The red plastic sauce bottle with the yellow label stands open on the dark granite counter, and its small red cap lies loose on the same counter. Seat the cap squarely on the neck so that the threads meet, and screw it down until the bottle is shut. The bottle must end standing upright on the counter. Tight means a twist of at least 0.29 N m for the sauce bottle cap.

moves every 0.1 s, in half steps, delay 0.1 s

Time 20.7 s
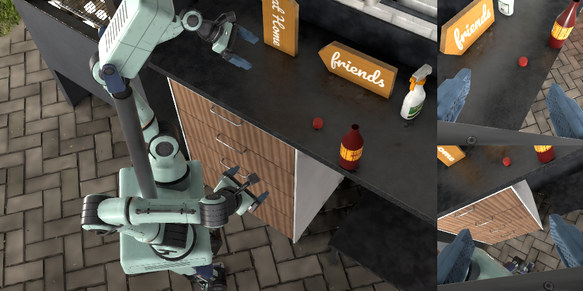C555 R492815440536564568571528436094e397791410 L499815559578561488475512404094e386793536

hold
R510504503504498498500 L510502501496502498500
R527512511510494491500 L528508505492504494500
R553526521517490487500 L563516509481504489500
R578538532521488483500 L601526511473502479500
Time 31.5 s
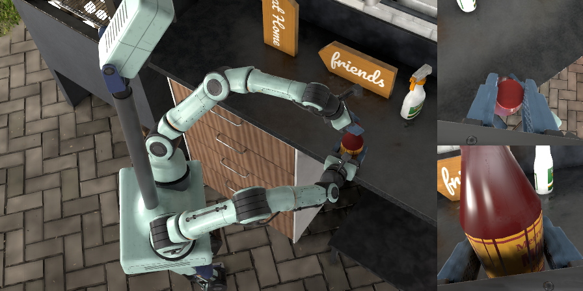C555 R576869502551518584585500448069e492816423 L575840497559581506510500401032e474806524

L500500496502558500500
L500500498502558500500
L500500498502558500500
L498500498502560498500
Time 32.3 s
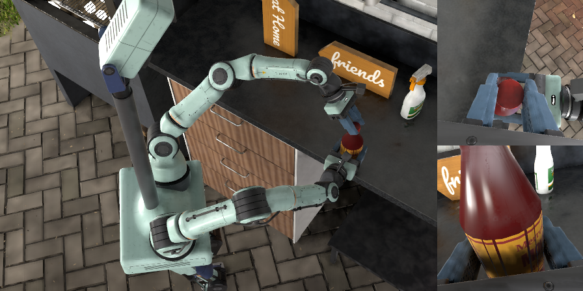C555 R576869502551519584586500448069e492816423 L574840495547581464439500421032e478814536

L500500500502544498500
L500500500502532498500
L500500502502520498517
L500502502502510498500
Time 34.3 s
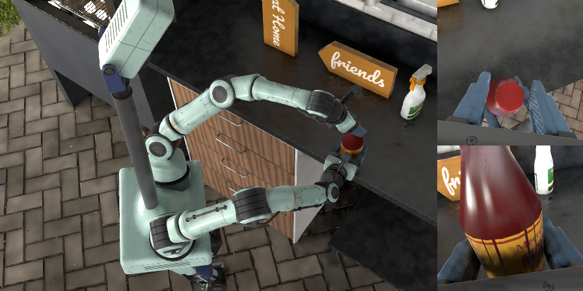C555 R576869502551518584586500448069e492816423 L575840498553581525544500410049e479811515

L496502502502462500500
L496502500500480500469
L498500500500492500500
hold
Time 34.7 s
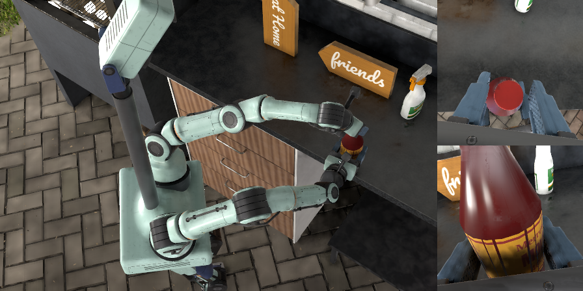C555 R576869502551518584586500448069e492816423 L575840498544581540568500426040e485820501

hold
L500500500
hold
hold
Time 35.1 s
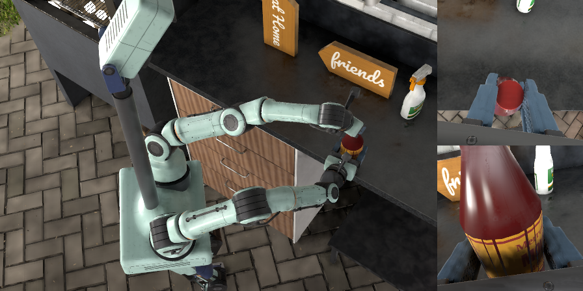C555 R576869502551518584586500448069e492816423 L575840498543581540568500427032e485821499

L502500500500514500500
L502500498500528500500
L502500498500544500500
L502500496500556500500
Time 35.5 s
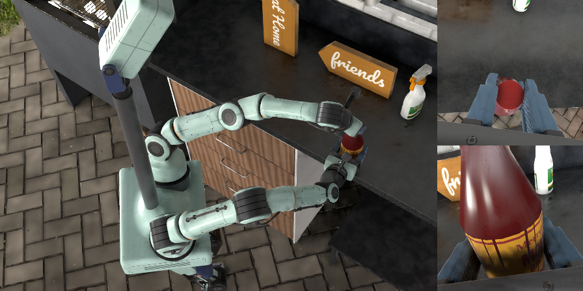C555 R576869502551518584585500448069e492816423 L575840498546581537563500422032e483817505

L502500496500562500500
L500500494502564500500
L500500494502562500500
L500500494502562500500
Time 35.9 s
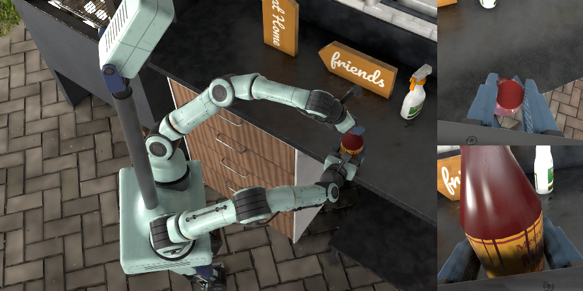C555 R576869502551519584586500448069e492816423 L575840497556581518531500405032e477809520

L500500496500562500500
L500500498500562500500
L500500498500562500500
L500500496502562500500
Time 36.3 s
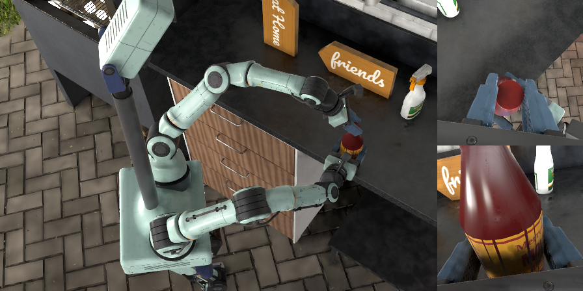C555 R576869502551519584586500448069e492816423 L575840496559581495491500400032e474808531

L500500496502562498500
L498500498502562498500
L498500498500562498500
L498500498500562500500
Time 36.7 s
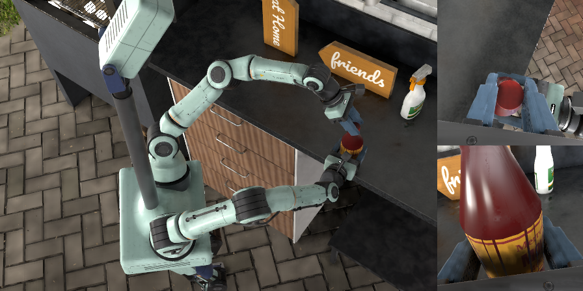C555 R576869502551519584586500448069e492816423 L575840495552581472454500411032e476813537

L498500500502556500500
L498500500502546498500
L498500500502532498500
L500500500502522498517
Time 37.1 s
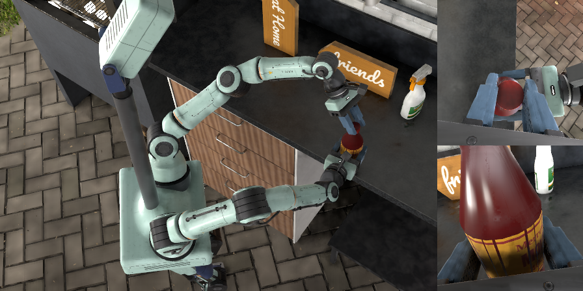C555 R576869502551519584586500448069e492816423 L574840495539581456426499433032e483820535

hold
hold
L500500500500502500500
L500500500500498500500
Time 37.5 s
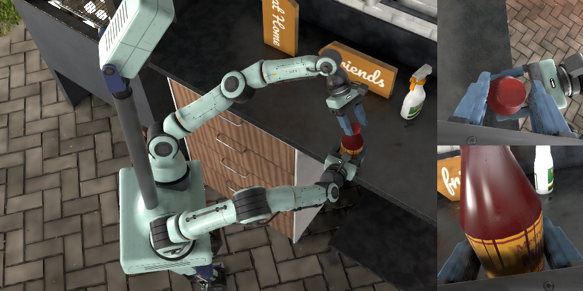C555 R576869502551518584585500448069e492816423 L574840495535581453419500441049e486823532

L502500500500480500500
L502500502500458500500
L502500504500434500500
L502500504500420500500
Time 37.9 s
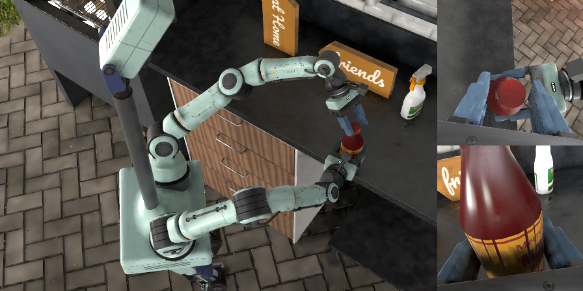C555 R576869502551518584585500448069e492816423 L574840495538581455423500436049e483820535

L502500504500412500500
L502500504498410500500e468448460
L502500506498408500500
L502498506500408500500
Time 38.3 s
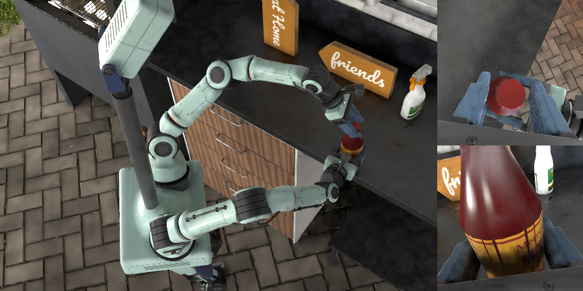C555 R576869502551518584586500448069e492816423 L575840496556581483470500405049e475810535

L500500506500408500500
L500500506500410500500
L498500506500422500500
L498500504500440500500
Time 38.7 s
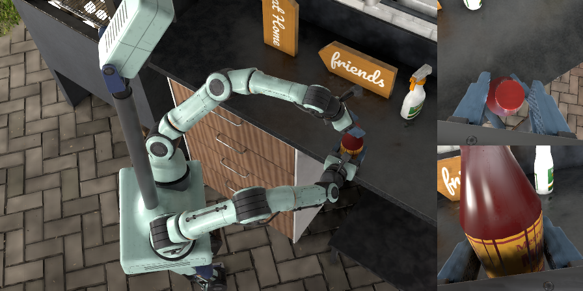C555 R576869502551518584585500448069e492816423 L575840497557581516527500404049e476808521

L498500502502462500500
L498500502502478500469
hold
hold
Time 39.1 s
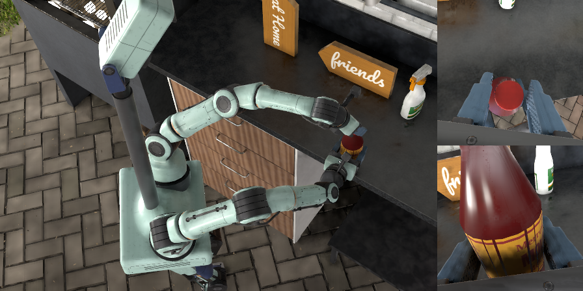C555 R576869502551518584585500448069e492816423 L575840498550581532554500416032e481813510

hold
L500500500500500500500
hold
hold
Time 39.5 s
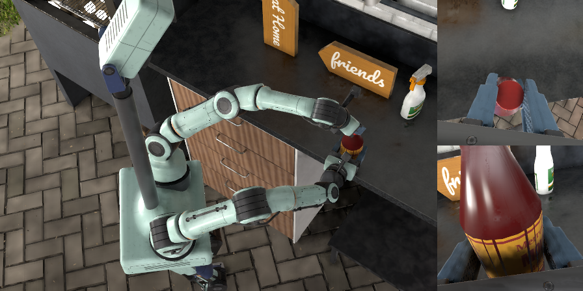C555 R576869502551518584586500448069e492816423 L575840498549581533555500417032e481813510

L500500498500512500500
L500500498500526500500
L502500498500542500500
L502500496500552500500
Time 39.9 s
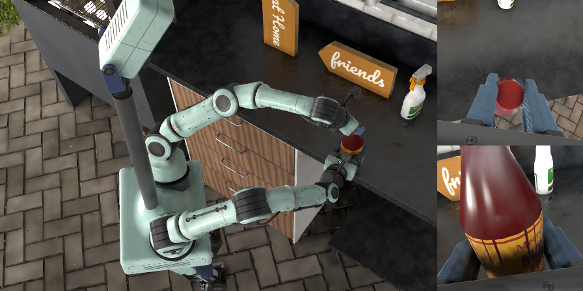C555 R576869502551518584585500448069e492816423 L575840498551581529549500413032e480812512

L502500496500558500500
L500500494500560500500
L500500496500560500500
L500500496500558500500
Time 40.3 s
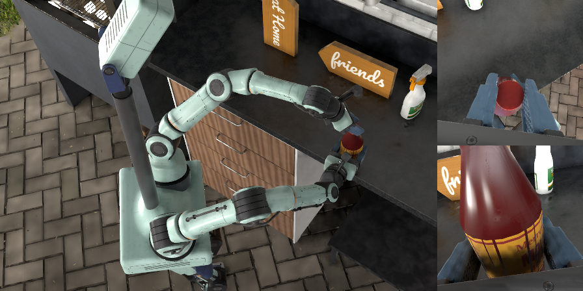C555 R576869502551519584585500448069e492816423 L575840497558581510517500401032e475808524

L500500496500558500500
L500500496502558500500
L498500496502560498500
L498500498500560498500
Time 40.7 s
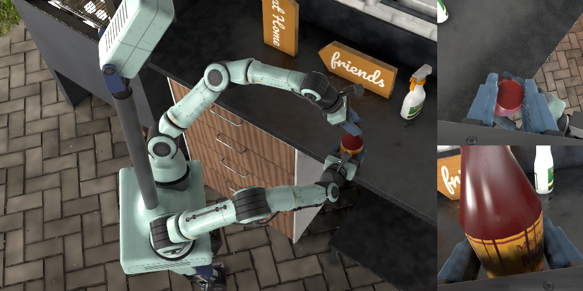C555 R576869502551519584586500448069e492816423 L575840496558581488480500402032e474809533

L498500498500560500500
L498500498500558500500
L498502498502554500500
L498502498502550498500
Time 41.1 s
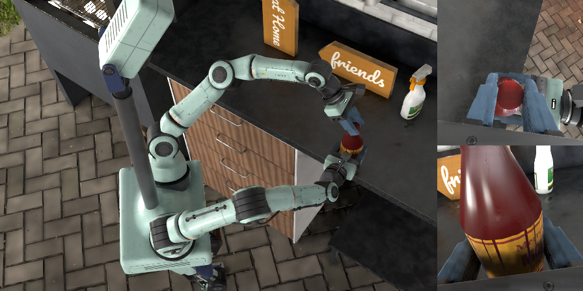C555 R576869502551519584585499448069e492816423 L575840495549581467445499416032e478814537

L498502500500544498500
L498502500500536500500
L498502502502528500500
L498502500502520498500
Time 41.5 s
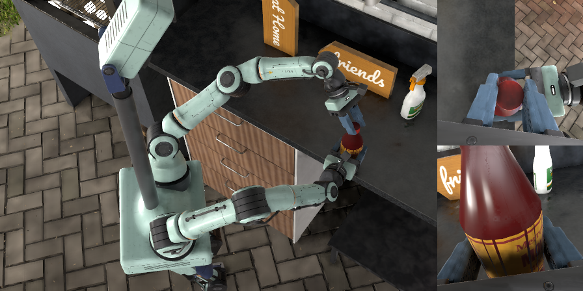C555 R576869502552519583585499447069e491815423 L574840495539580455425499434032e483820535

hold
hold
hold
L500502502502504500500
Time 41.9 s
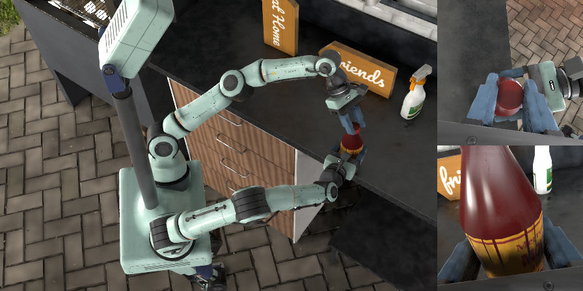C555 R576869502552519583585499447069e492815423 L574840494536580452420500440032e485822533

hold
hold
hold
R500500498502496500525 L500502502500504500528
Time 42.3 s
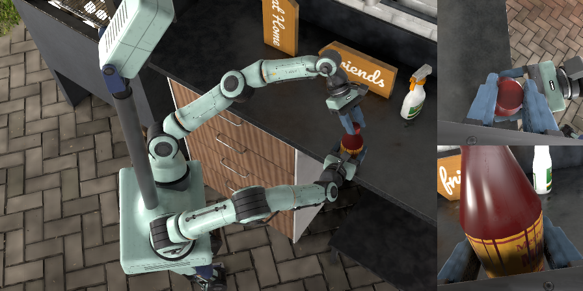C555 R576869502552519583585499447069e492815423 L574840494535581452420500440032e485822533

hold
hold
hold
R498498500 L498498500
